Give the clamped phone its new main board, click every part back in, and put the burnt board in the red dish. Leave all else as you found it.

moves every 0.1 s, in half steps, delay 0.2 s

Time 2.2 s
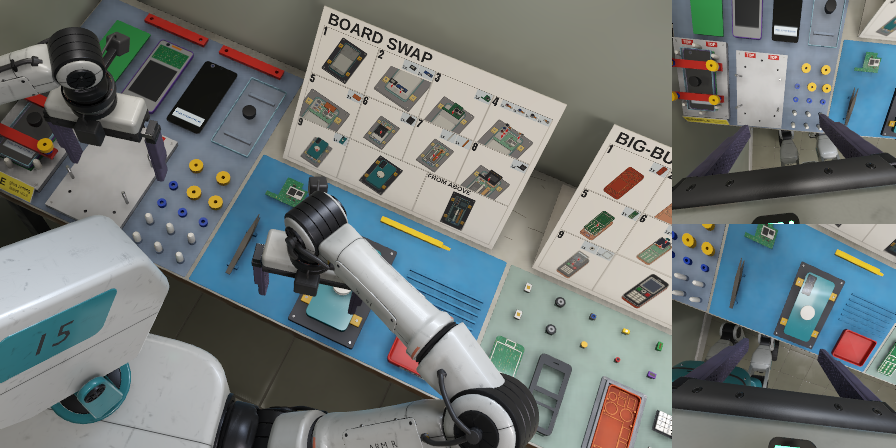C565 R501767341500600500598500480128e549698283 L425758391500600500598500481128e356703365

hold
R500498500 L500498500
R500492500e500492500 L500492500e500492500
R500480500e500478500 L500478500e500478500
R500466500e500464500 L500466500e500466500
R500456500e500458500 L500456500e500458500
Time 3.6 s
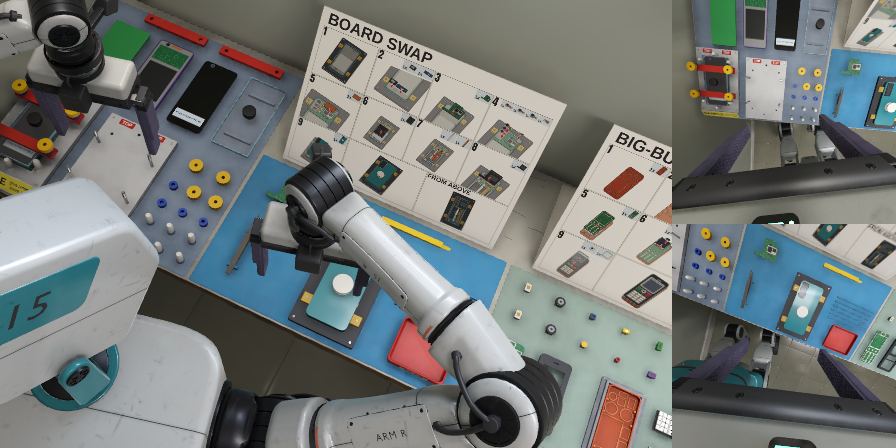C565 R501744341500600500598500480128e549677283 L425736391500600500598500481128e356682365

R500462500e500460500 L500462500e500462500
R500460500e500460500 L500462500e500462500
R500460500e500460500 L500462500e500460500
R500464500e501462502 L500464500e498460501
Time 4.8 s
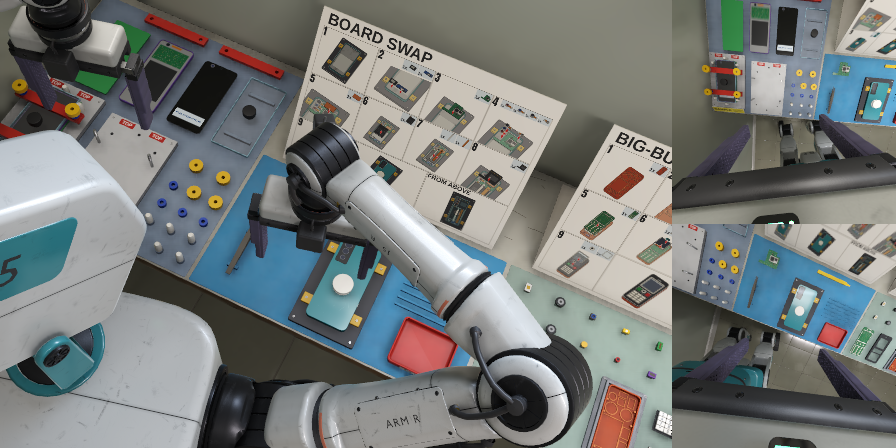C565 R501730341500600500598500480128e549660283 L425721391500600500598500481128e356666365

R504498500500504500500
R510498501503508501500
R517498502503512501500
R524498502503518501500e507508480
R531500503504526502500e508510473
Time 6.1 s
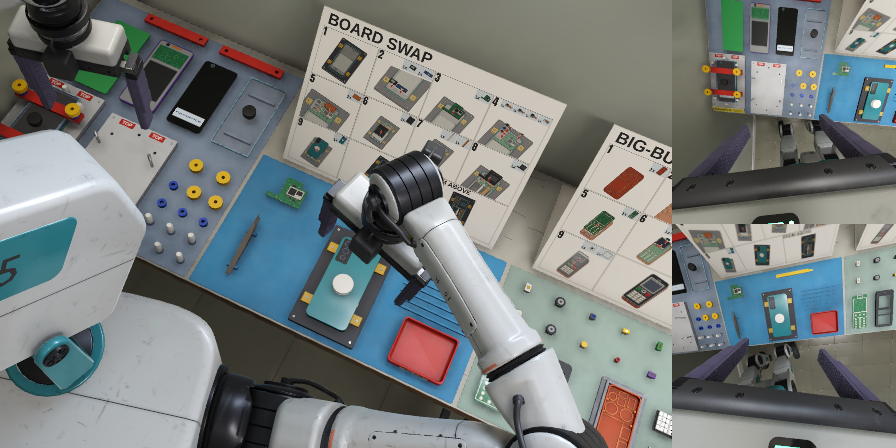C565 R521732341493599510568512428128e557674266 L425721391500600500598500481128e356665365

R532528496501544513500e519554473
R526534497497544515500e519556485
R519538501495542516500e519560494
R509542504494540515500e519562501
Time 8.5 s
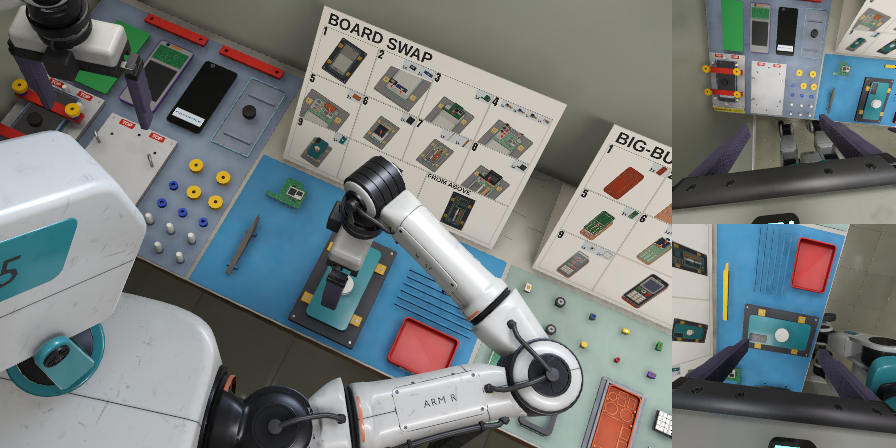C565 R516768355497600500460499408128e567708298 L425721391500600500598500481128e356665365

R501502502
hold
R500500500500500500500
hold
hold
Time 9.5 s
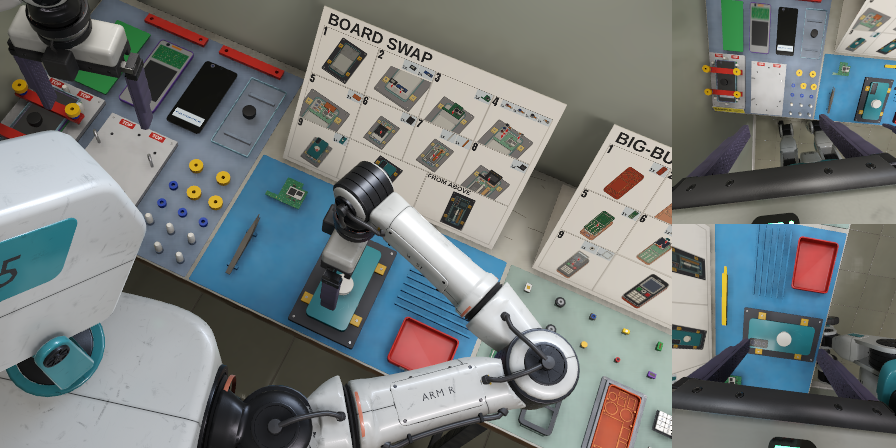C565 R517777356500600500458500409102e567711300 L425721391500600500598500481128e356665365

R500548500500500500464e499506503
R500534500
R500526500
R500518500
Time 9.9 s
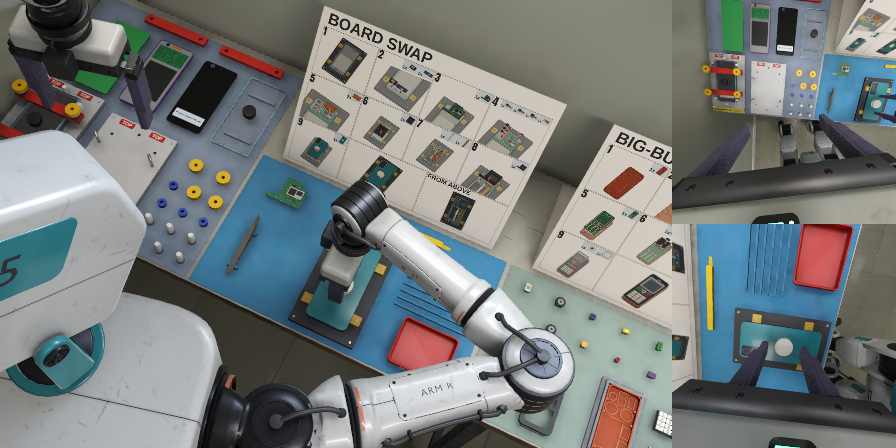C565 R517788355500600499458499409052e567713300 L425721391500600500598500481128e356665365

R500512500
hold
R500502500
R500500500500502500460
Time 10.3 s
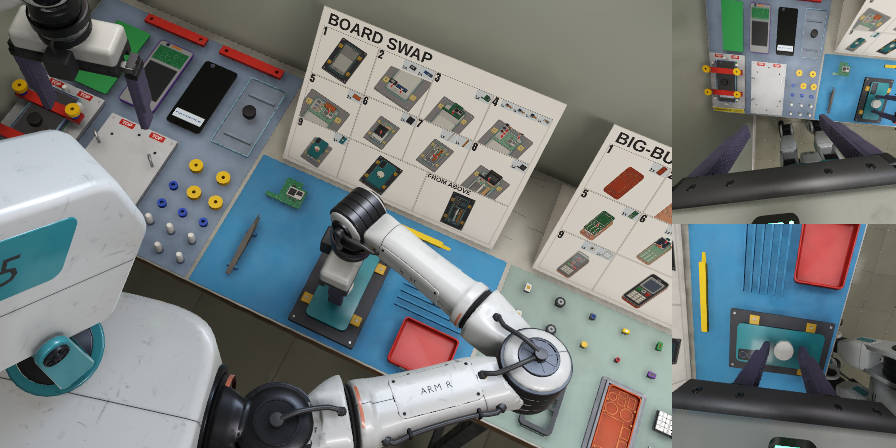C565 R517791355500600500458500409052e567714301 L425721391500600500598500481128e356665365

R500500500500502500460
R500500500500500500460
hold
R500500500500500500460
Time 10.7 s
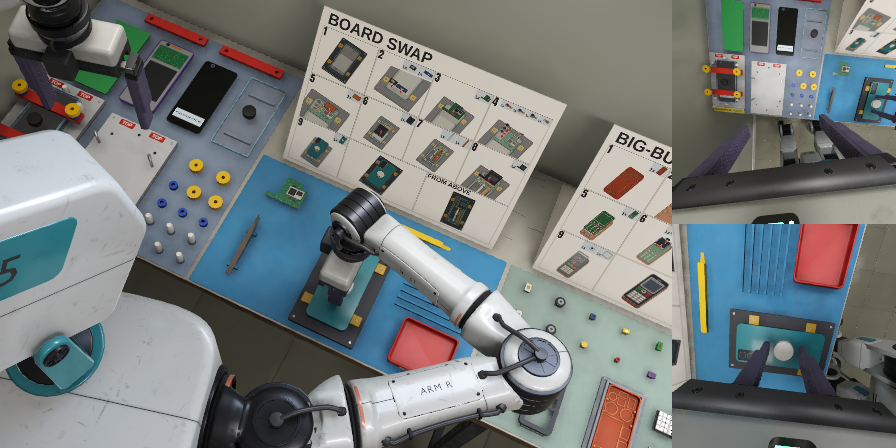C565 R517791355500600500457500410046e567714301 L425721391500600500598500481128e356665365

R500500500500500500490
R500500500500500500490
R500500500500500500490
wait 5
R500492500
R500484500
R500476500
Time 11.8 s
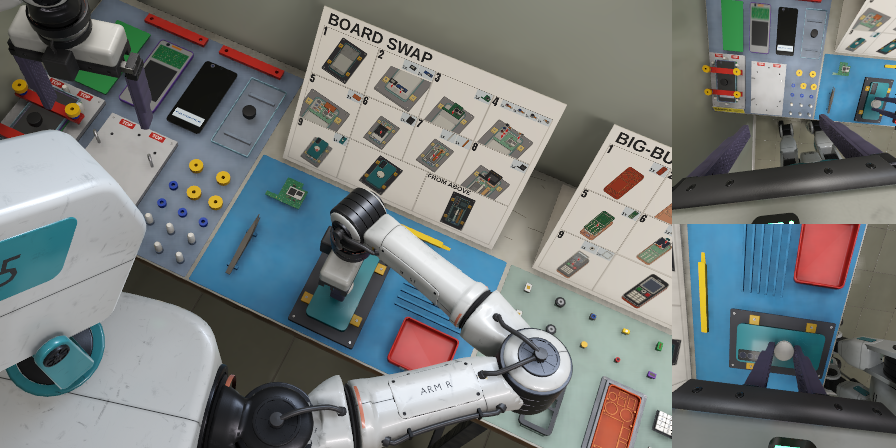C565 R517791356500600500458500409034e567714301 L425721392500600500598500481128e356665365

R496474500
R480474505
R459478509
R436488518
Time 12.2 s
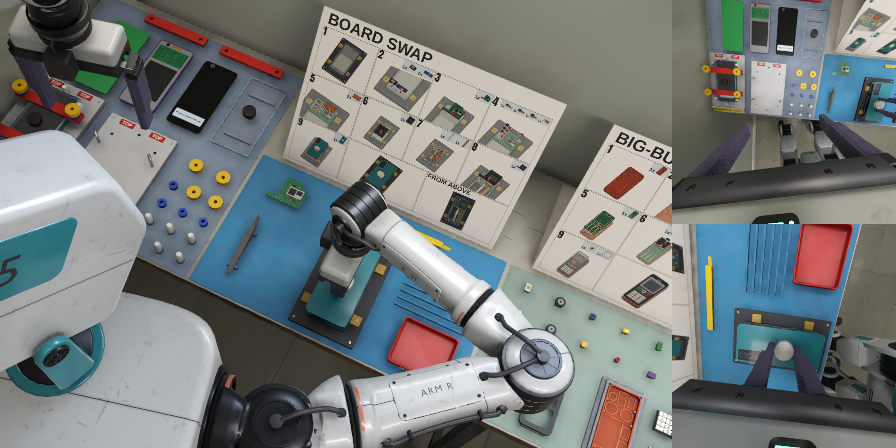C565 R515785356500600500457500410034e567712302 L425721391500600500598500481128e356665365

R419500523
R414512523e463500585
R421522519e459504574
R442532515
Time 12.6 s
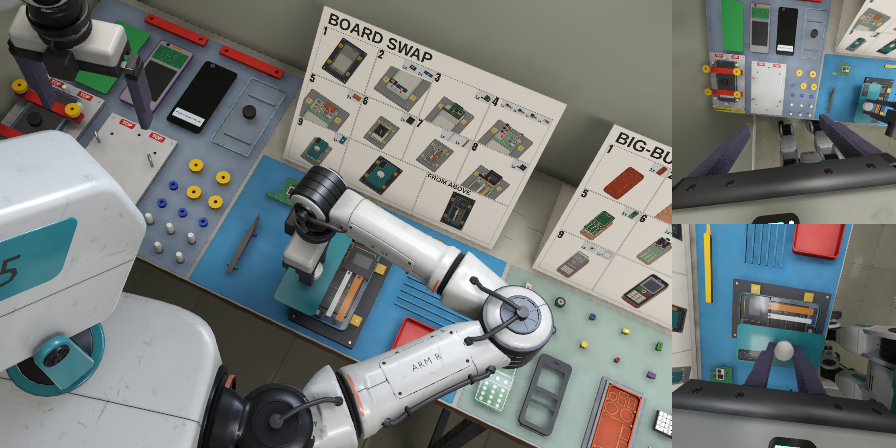C565 R499785360501600499458500409034e560712319 L425721392500600500598500481128e356665365

R465538508
R486534503
R497528502
R500518500
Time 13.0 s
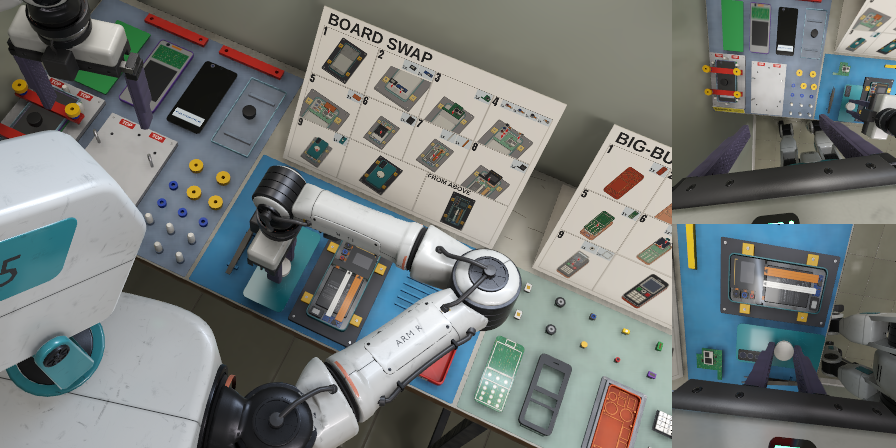C565 R490792363500600499457500410034e555716327 L425721391500600500598500481128e356665365

R500510500
R500506500
R500504500500500500518
hold
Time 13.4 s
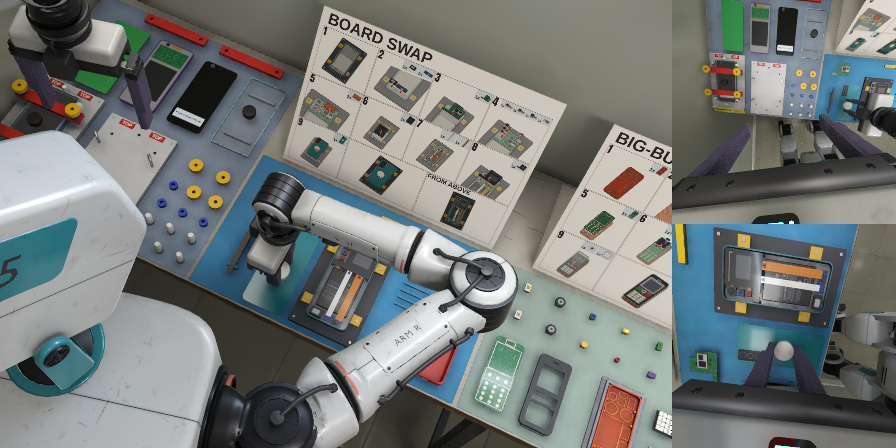C565 R490795363500600500457500409034e555717327 L425721391500600500598500481128e356665365

hold
hold
hold
hold
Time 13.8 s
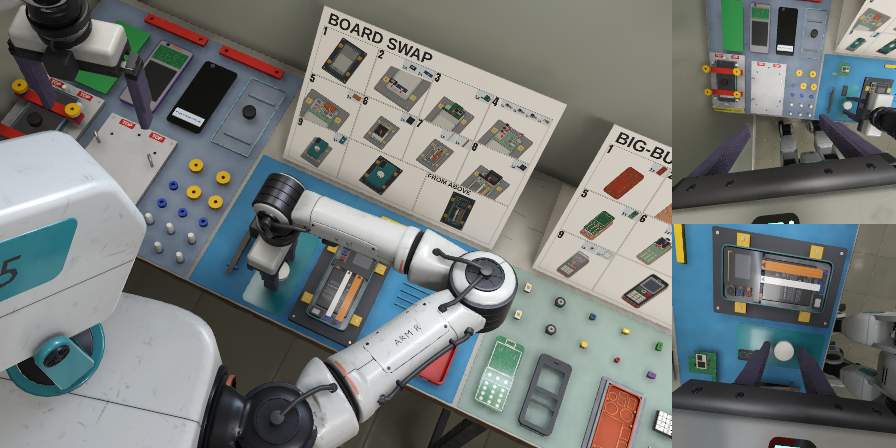C565 R490795363500600500457500410052e555717327 L425721391500600500598500481128e356665365

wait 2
R500484500
R503468501499500498464
R517466502497500490500
R534472504492500482500
R555480508488500475500
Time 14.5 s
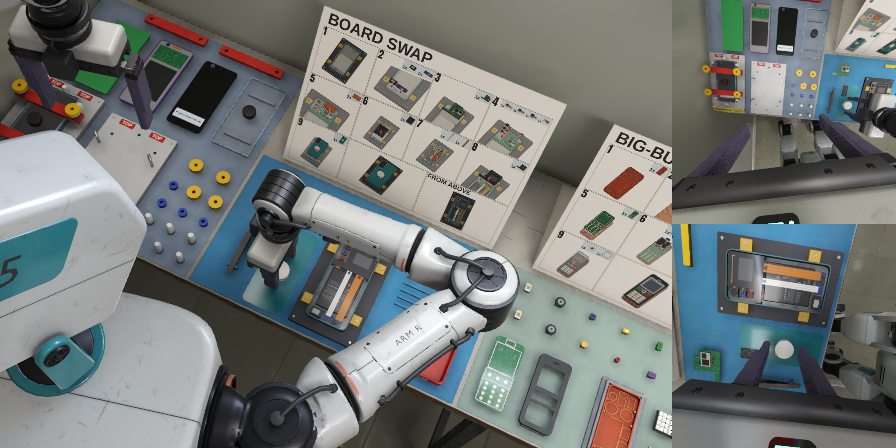C565 R491791363502600499457500410052e554715327 L425721391500600500598500481128e356665365

R572488510486500471500
R578494511486500471500
R577500510488500470500e485488518
R562508508489500472500e482492522 Le499502503
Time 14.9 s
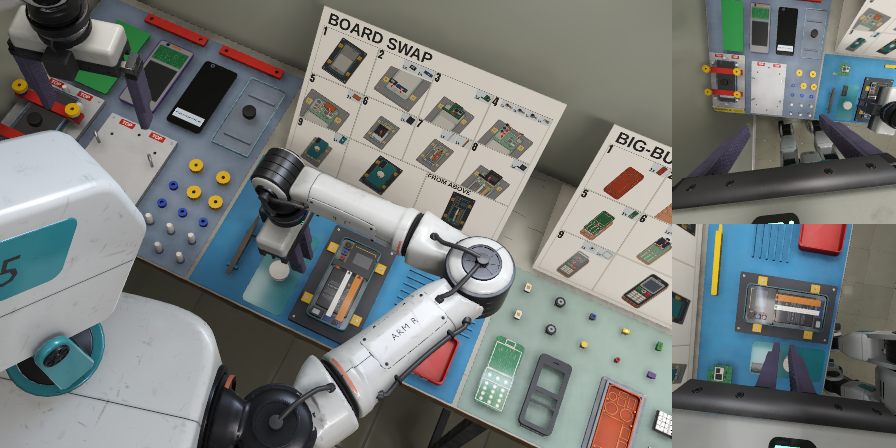C565 R504787364520597490457500409016e552712331 L425721391500600500598500481128e356665365

R542514506490500478500
R521508504495498487500
hold
hold
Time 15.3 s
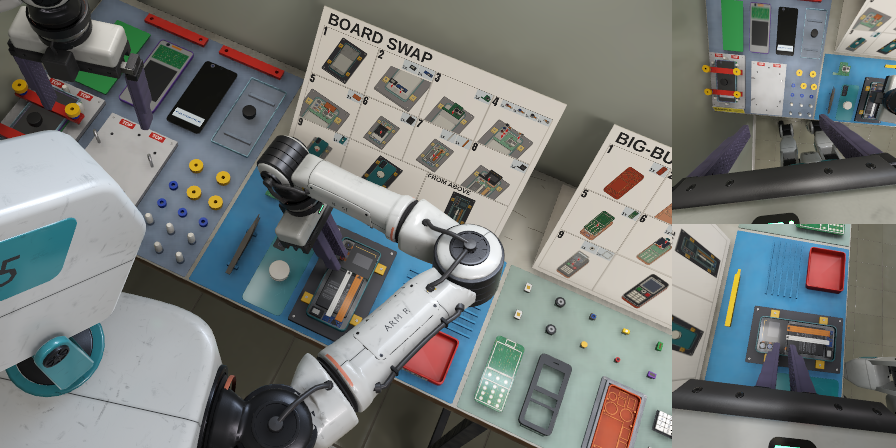C565 R516789366537591482457499410016e549711334 L425721392500600500598500481128e356666365

hold
R500510500
R499518498
R499516498
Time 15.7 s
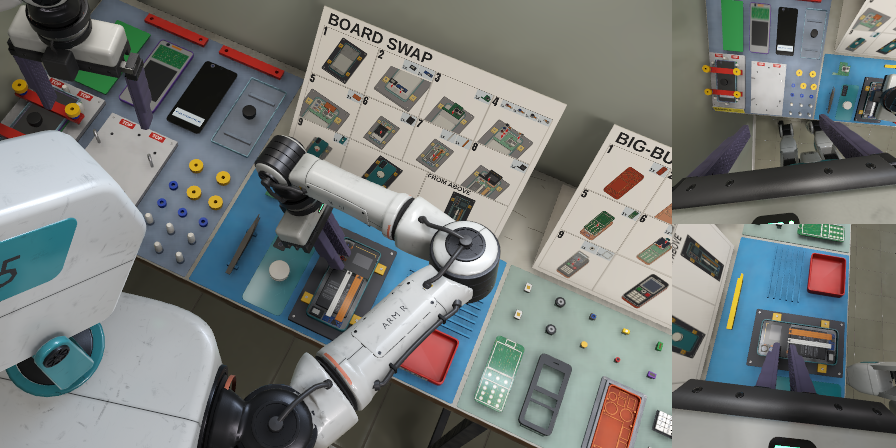C565 R516789366538591483458500409016e549711334 L425721391500600500598500481128e356666365

R500508500
R500504500
R500502500
hold
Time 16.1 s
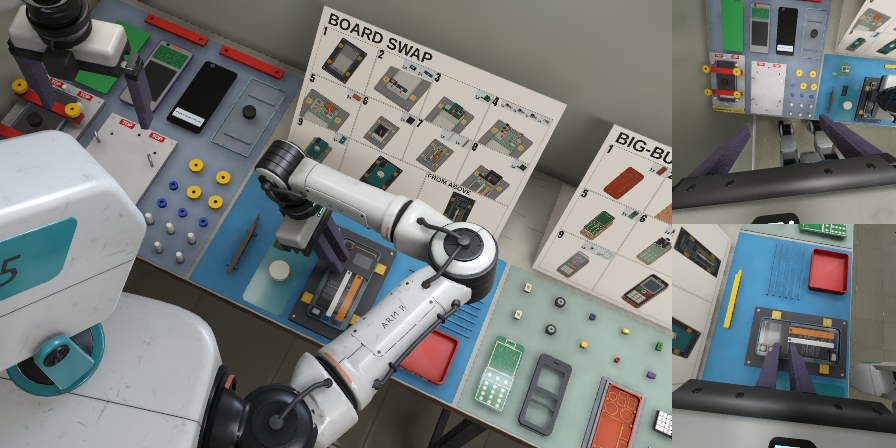C565 R516792366539591482458500409016e549712335 L425721391500600500598500481128e356666365

R500500500500502500495
hold
hold
hold
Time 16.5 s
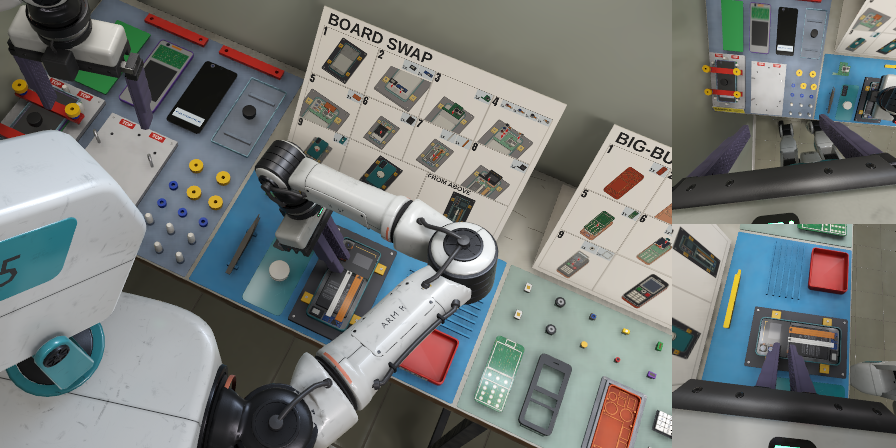C565 R516792366538591482457500410016e549712335 L425721391500600500598500481128e356666365

R500500500498500501497
hold
hold
hold
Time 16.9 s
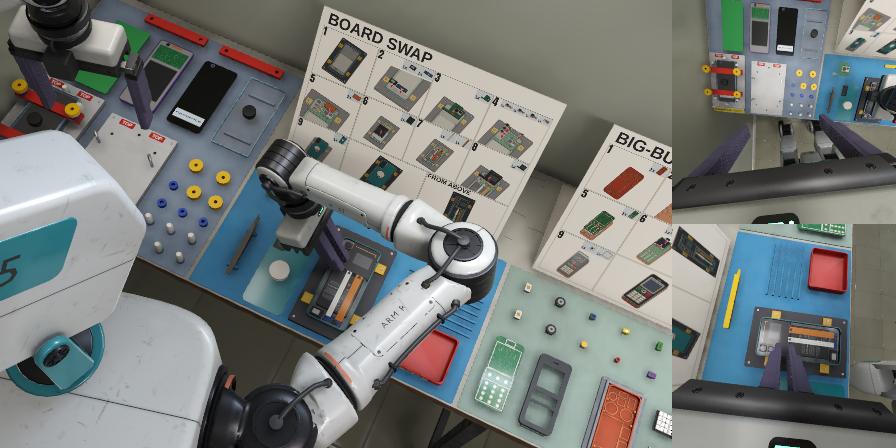C565 R516792366538591482457500410010e548713335 L425721391500600500598500481128e356666365

R500500500500498500497
hold
R500500500500500500500
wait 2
R500496500
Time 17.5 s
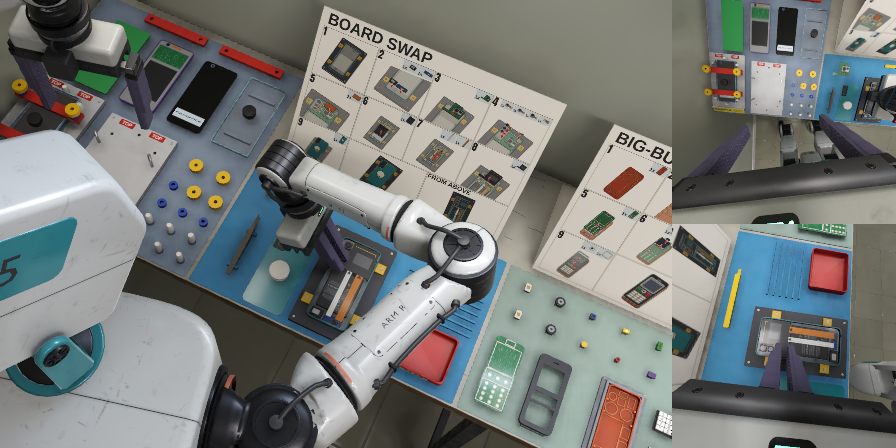C565 R516792366538591482458500409010e549713335 L425721391500600500598500481128e356666365

R500490500
R500486500
R504486500
R526482501
R551480501
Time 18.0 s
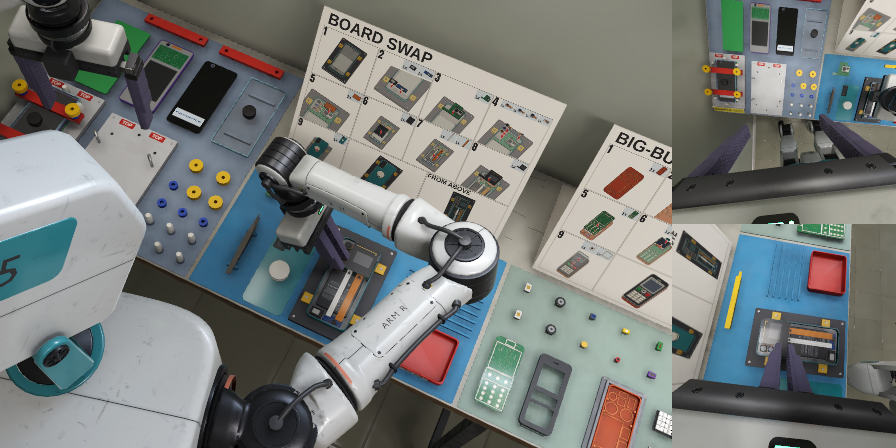C565 R516789366538591482458500409010e549711334 L425721391500600500598500481128e356666365

R577484502
R596490503
R605498503
R605502503
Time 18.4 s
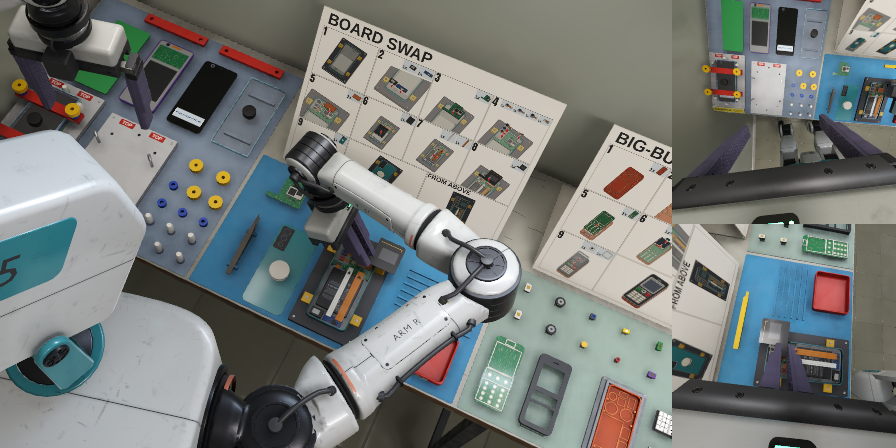C565 R532786366538591482458499409010e556709324 L425721391500600500598500481128e356666365

R602506502
R598512502501500497500
R580520503e511500475
R556526501
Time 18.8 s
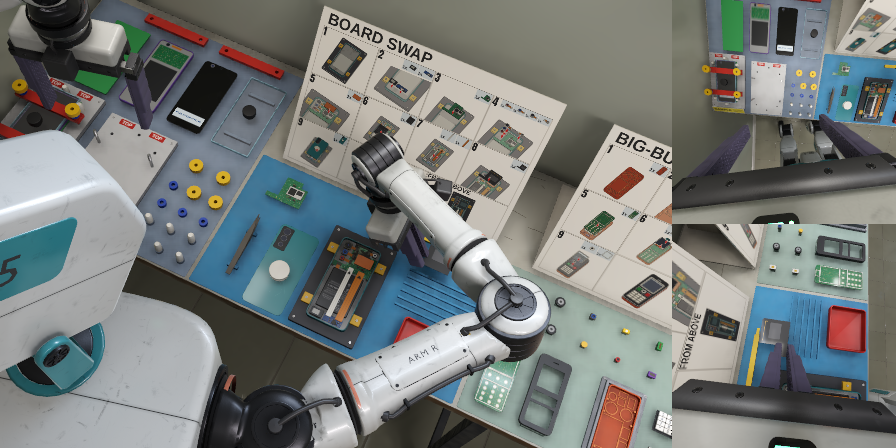C565 R555787367538591482457499410010e562710314 L425721391500600500598500481128e356666365

R528526500
R507526501
R501520502
R498512501
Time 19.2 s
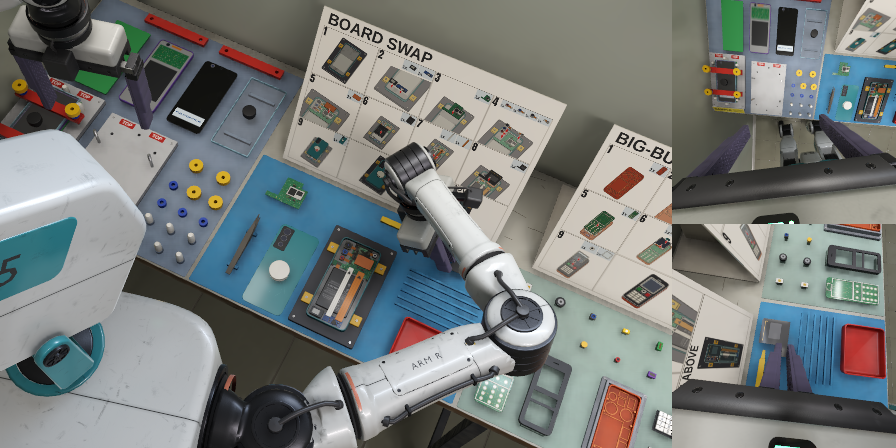C565 R563793367538590482457500409010e563711312 L425721391500600500598500481128e356665365

hold
R500502500500500500507
R500502500
hold
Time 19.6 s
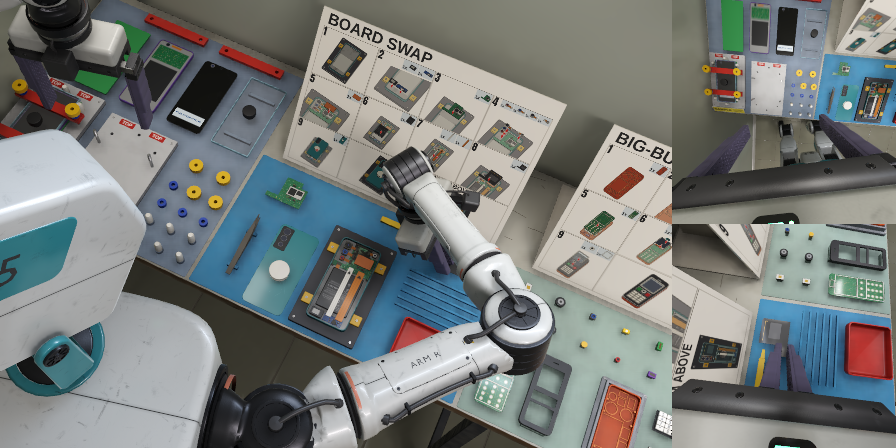C565 R563795367539590482457500409010e563712312 L425721391500600500598500481128e356665365

hold
hold
hold
hold
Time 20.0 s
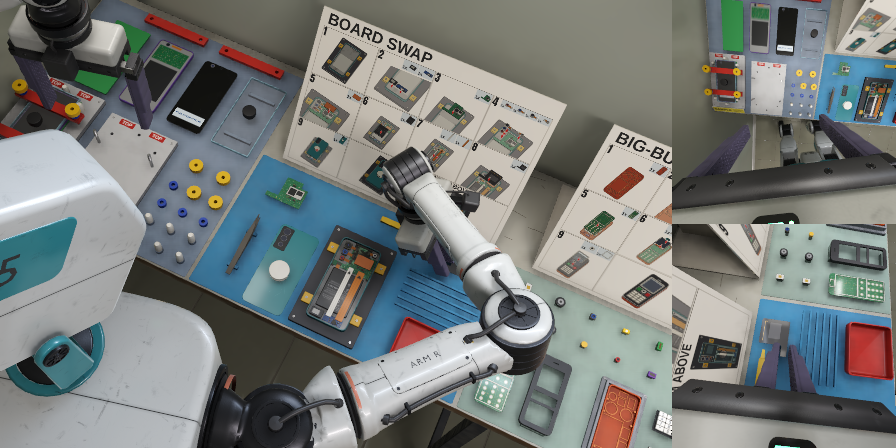C565 R562795367539590482457500409017e563712312 L425721391500600500598500481128e356665365

hold
R500480500
R496462500500500500508
R477462499
R452470500
R422480500
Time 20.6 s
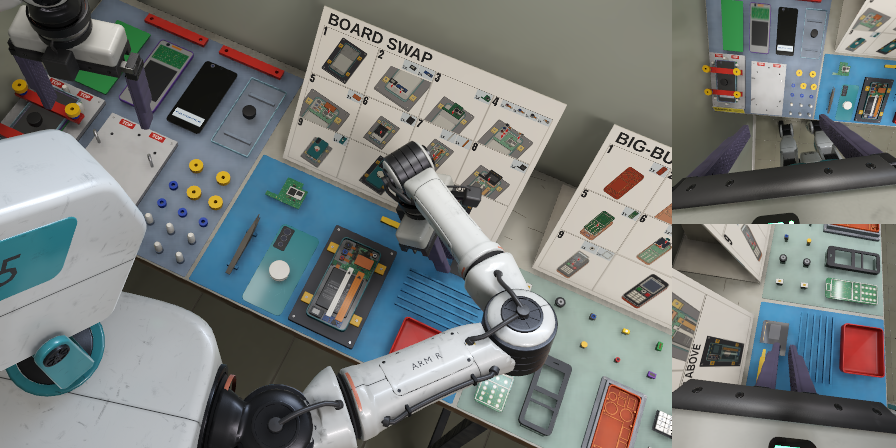C565 R560789367538591482458500409023e563710312 L425721391500600500598500481128e356665365

R403490500
R396498499
R398506498e467500555
R417516499e469498547
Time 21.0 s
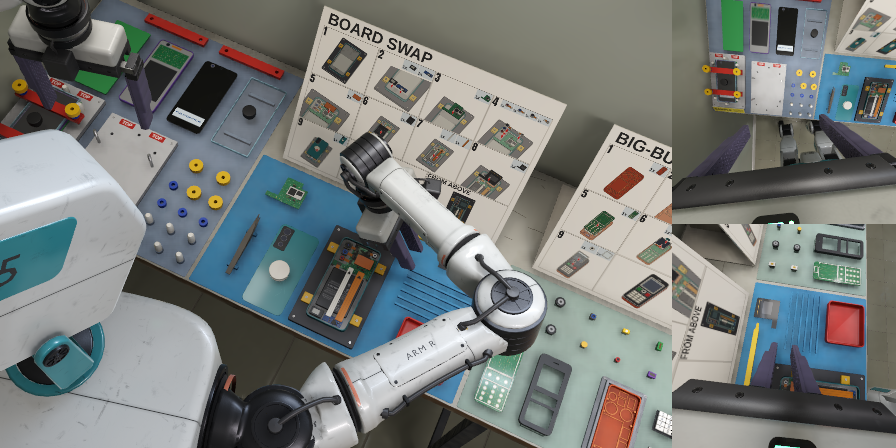C565 R540786367539590482458500409025e559710321 L425721391500600500598500481128e356665365

R442520498e478508533
R469522499e486512520
R491520500
R500516500
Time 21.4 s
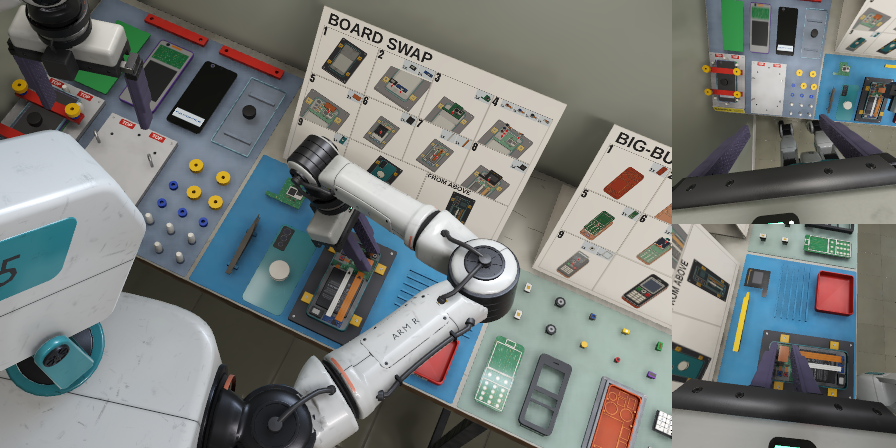C565 R527790367539590482458500409025e553711329 L425720391500600500598500481128e356665365

R500510500
hold
hold
R501500502501500502495
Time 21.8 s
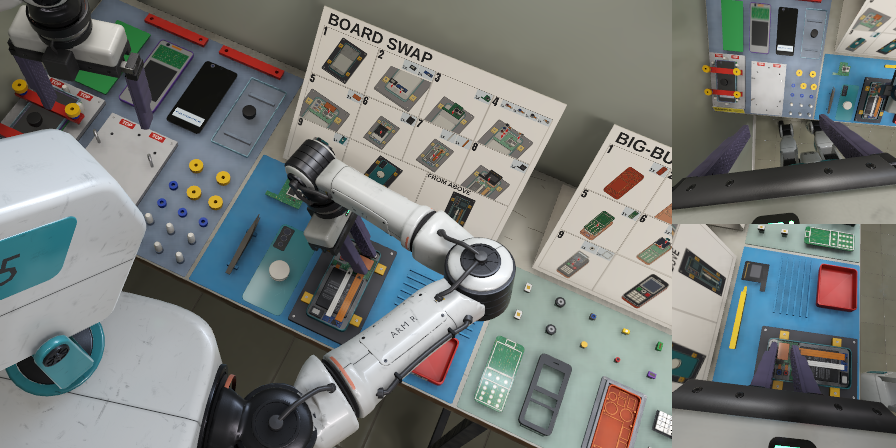C565 R527792367539590482457500410025e553712329 L425721391500600500598500481128e356665365

hold
R500500500500500500500
hold
hold
R500502500500500500495
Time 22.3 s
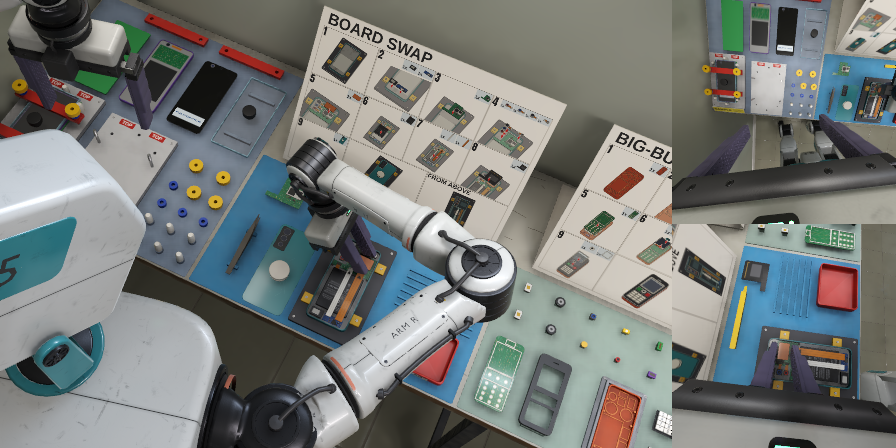C565 R527792367538591482457500410021e553712329 L425721391500600500598500481128e356665365

hold
R500502500500500500495
R500502500500500500504
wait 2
R500498500
R500492500
R500484500
R501480497
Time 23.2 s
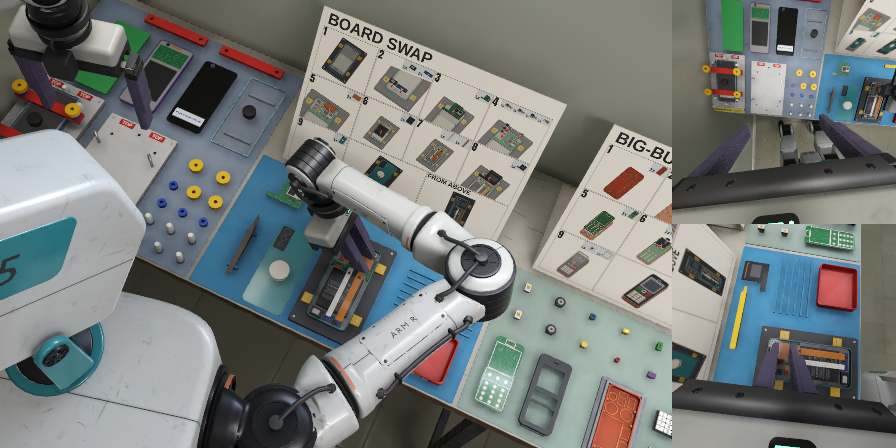C565 R527792367538591482457500410019e553712329 L425721392500600500598500481128e356665365

R506480483
R512482464
R519488444
R523494427
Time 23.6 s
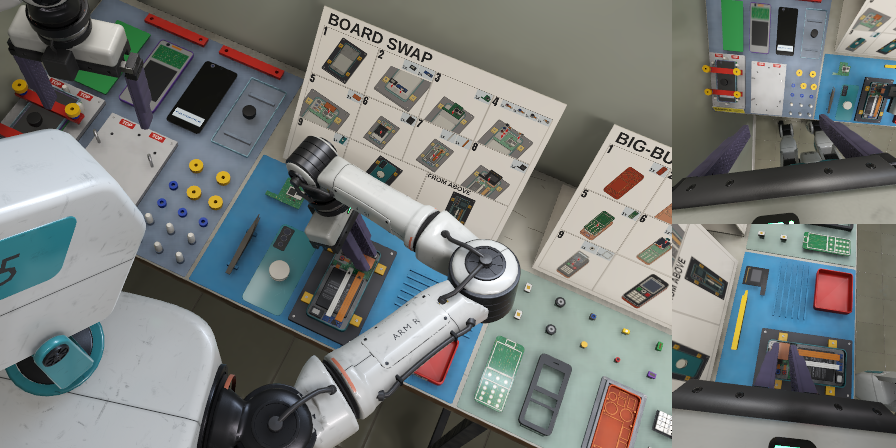C565 R528788364538591482458500409019e556710325 L425721392500600500598500481128e356665365

R525504422
R523512427
R519520444
R512526464
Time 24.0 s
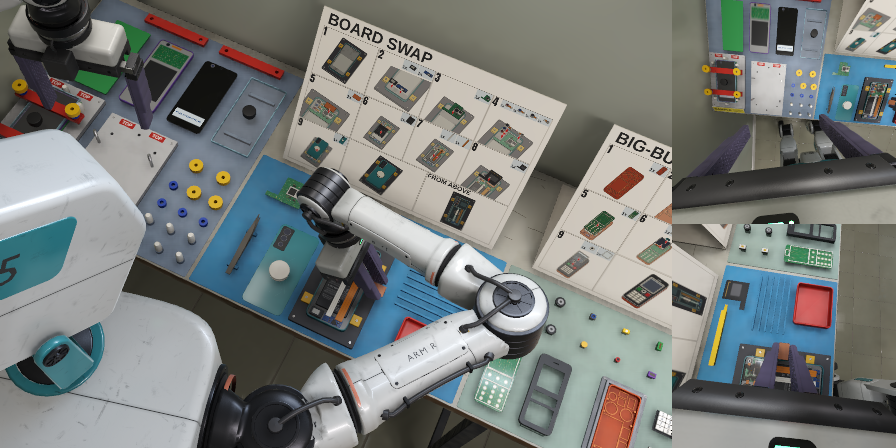C565 R532787349538591483458501409019e563711311 L425721391500600500598500481128e356665365

R506528483
R502526495
R500520500
R498512501
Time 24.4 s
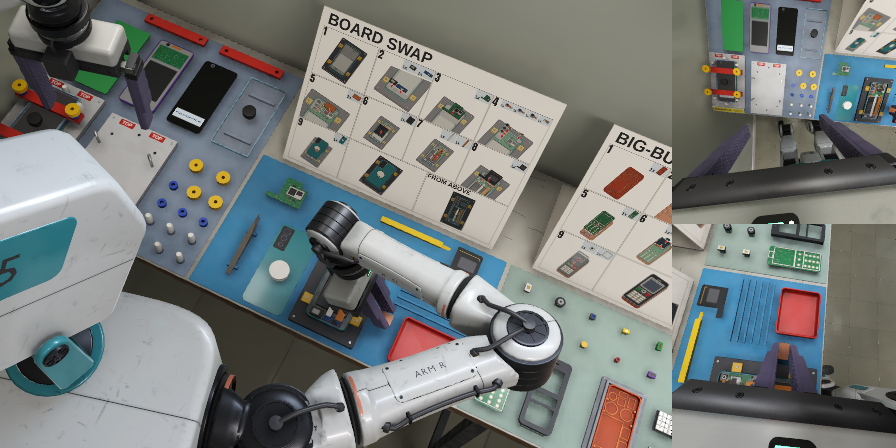C565 R535793342538590482457500410019e565713308 L425721391500600500598500481128e356665365

R498506501
R500502500500500500510
R500502500500500500506
hold
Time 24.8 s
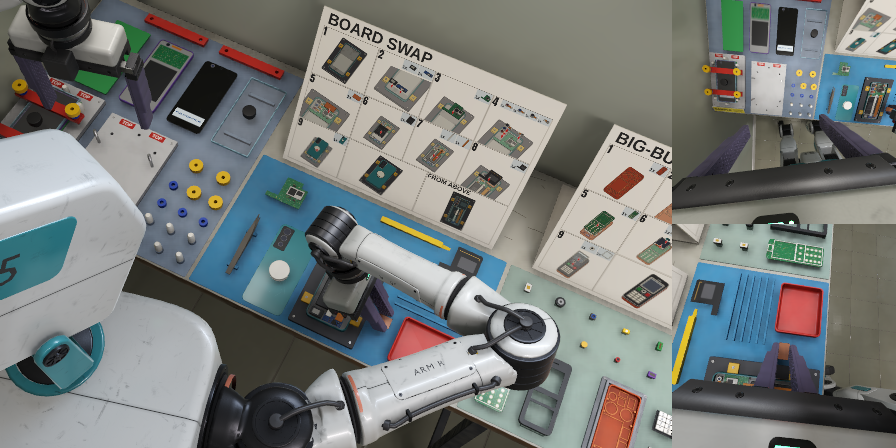C565 R535795342539590482457500410019e565714308 L425721391500600500598500481128e356665365

R500500500
hold
hold
R500476500
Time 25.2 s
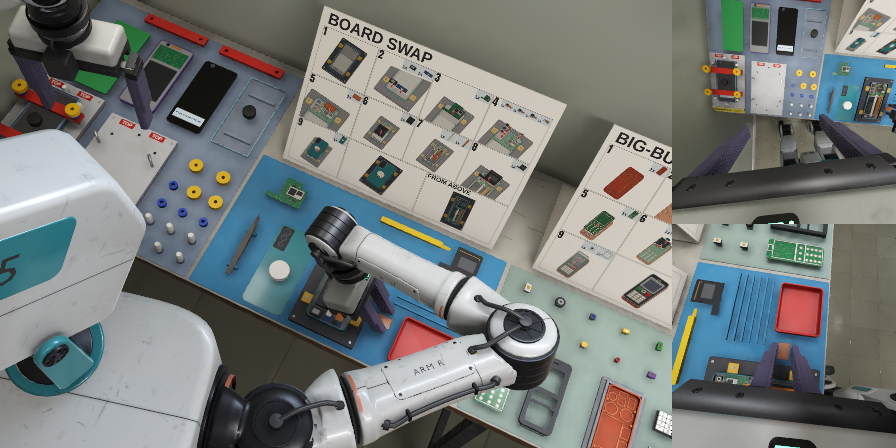C565 R535795342539590482457500409025e565714308 L425721391500600500598500481128e356665365

R498454501501500502540
R491460508505500509540
R477480516508500518540
R464494525509500525540
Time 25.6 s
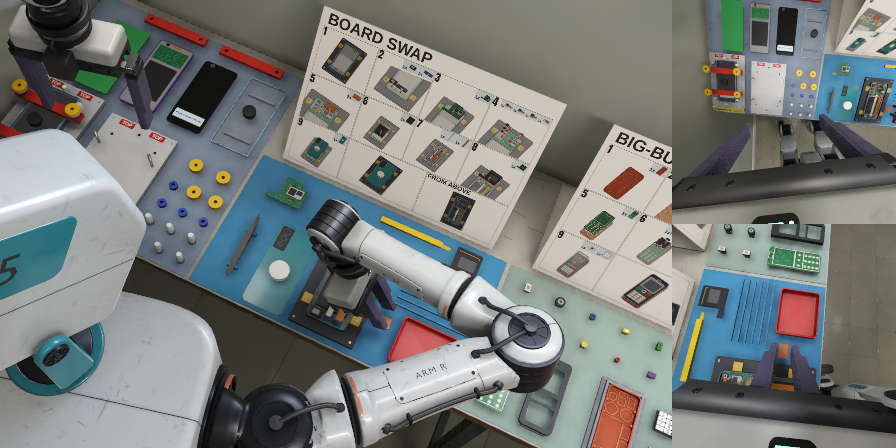C565 R534788342536592484458500409025e566711306 L425721391500600500598500481128e356665365

R454500533511500528540
R450504533514500529540e503494485
R453508531514500529536
R464514525513500527500
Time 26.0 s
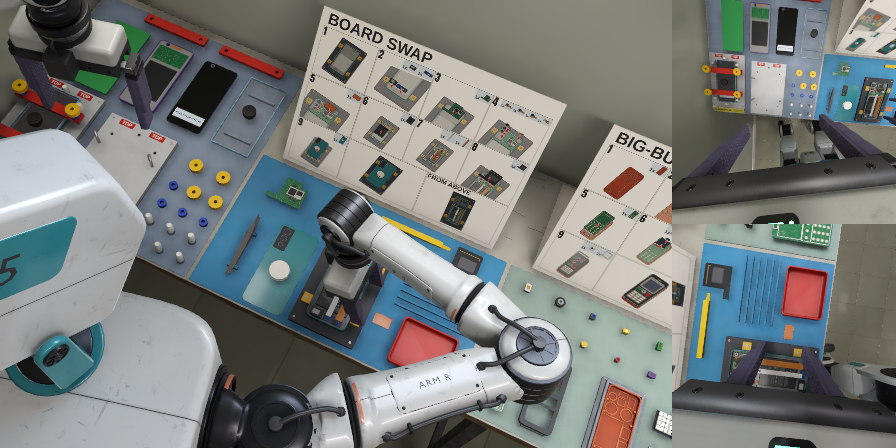C565 R524788349516598492458500409080e566711302 L425721392500600500598500481128e356666365

R476518518511500524500
R487512510
R495504503502500503500
R498500501
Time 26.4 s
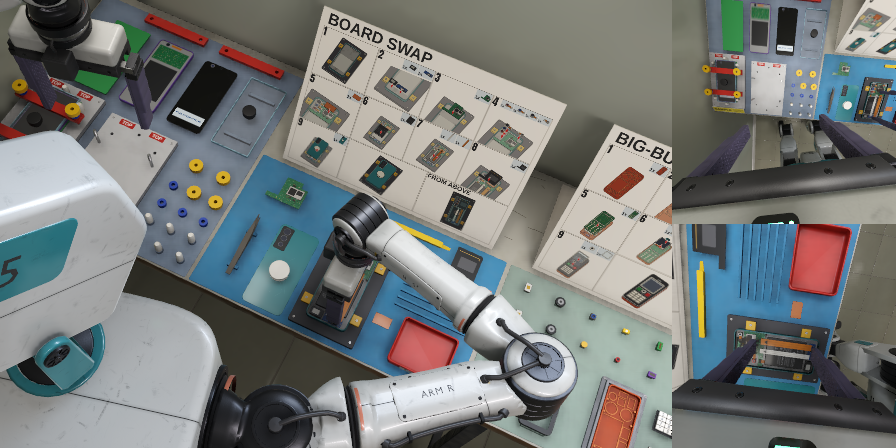C565 R518791353501600499457500410101e568712298 L425721391500600500598500481128e356666365

hold
hold
hold
R500504500
R500510500
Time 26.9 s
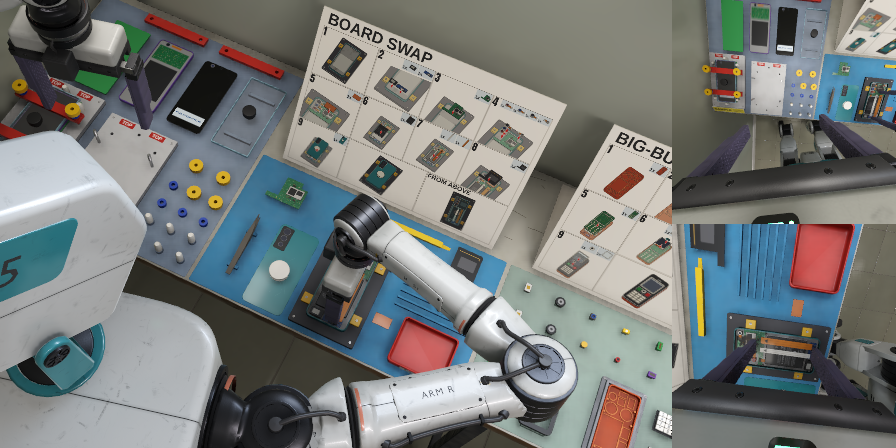C565 R518791353500600500458500409101e568712298 L425721391500600500598500481128e356666365

R500512500
R499508498
R500504496
R499502494
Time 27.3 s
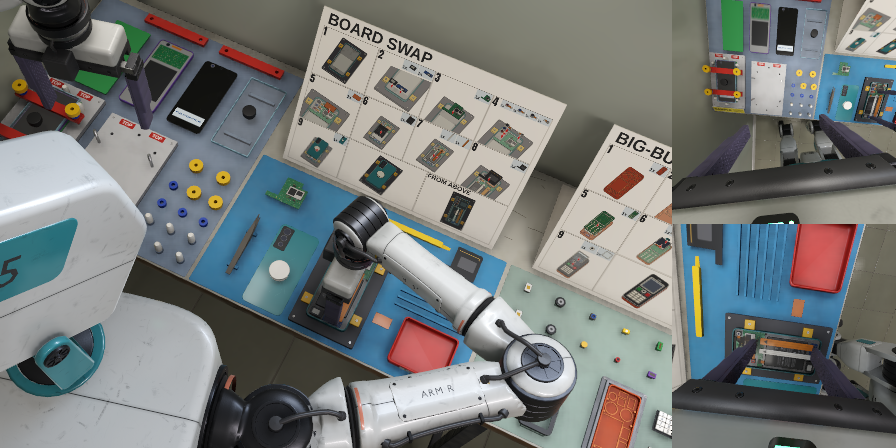C565 R518793353500600500458500409101e567713298 L425721391500600500598500481128e356666365

R498504492
R499504494
hold
R498504497
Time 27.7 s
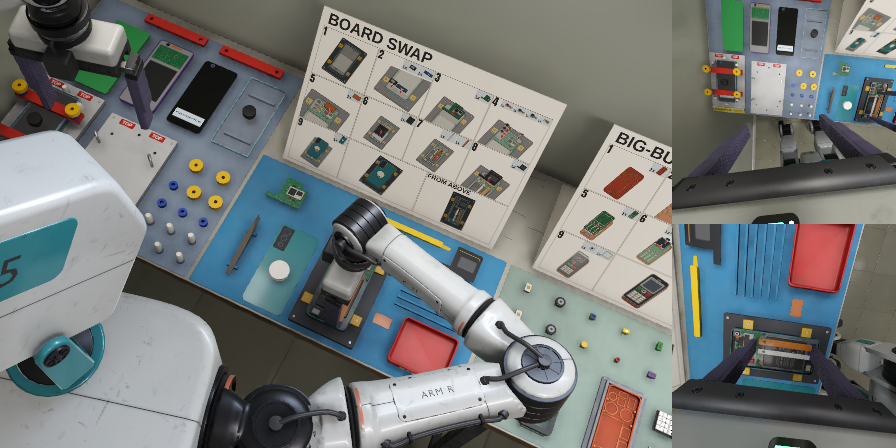C565 R518793353500600500458500409100e568713298 L425721392500600500598500481128e356666365

R499506498
hold
R502502499
hold
hold
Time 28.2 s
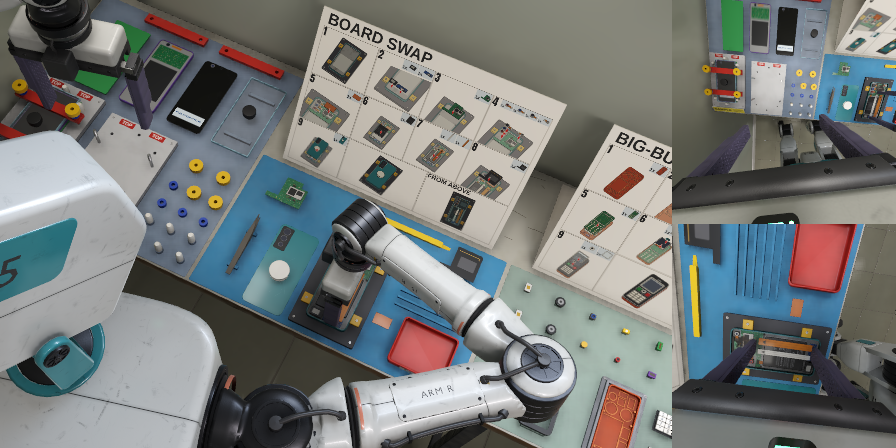C565 R518793353500600500458500409101e568713298 L425721391500600500598500481128e356666365

R499502498500500500491
hold
hold
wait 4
R500502500498500501491
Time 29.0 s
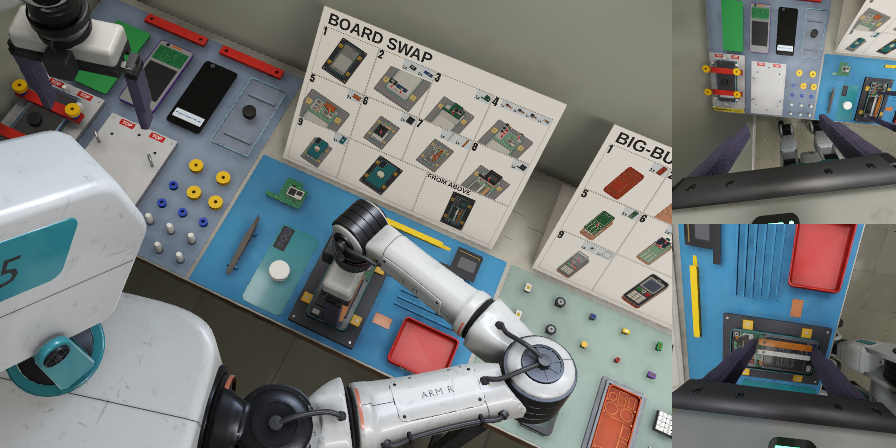C565 R518793353500600500458500409100e568713298 L425721391500600500598500481128e356666365

hold
hold
hold
hold
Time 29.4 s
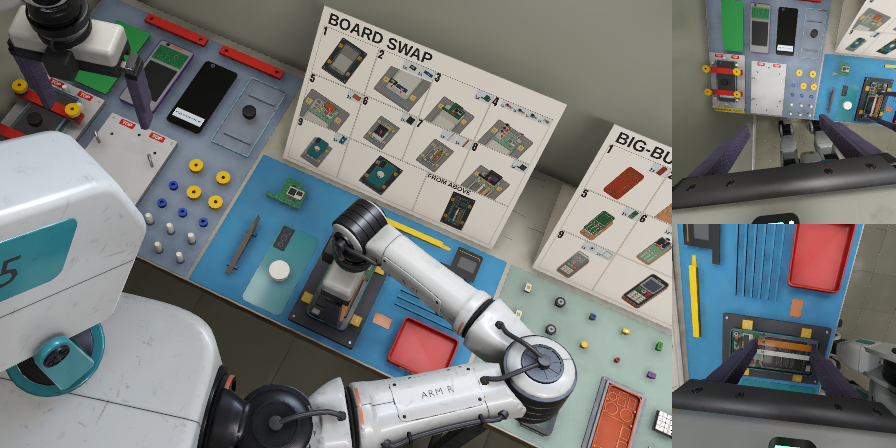C565 R518793352500600500458500409096e568713298 L425721391500600500598500481128e356666365

R501500502
R502498503
R502496503
R502492503
R500488504
R496482505
